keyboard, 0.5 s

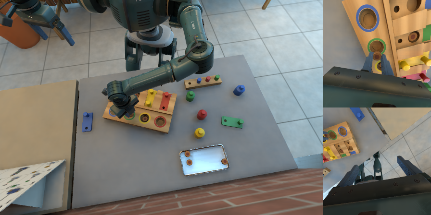R -413 413 465, 0 100 0, -96 0 28, 110. L -169 656 250, 0 100 0, 69 0 72, 23. Base. Camera 728, -3 92 39, 100 3 0

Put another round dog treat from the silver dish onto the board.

L> a12 f12 w7 x6
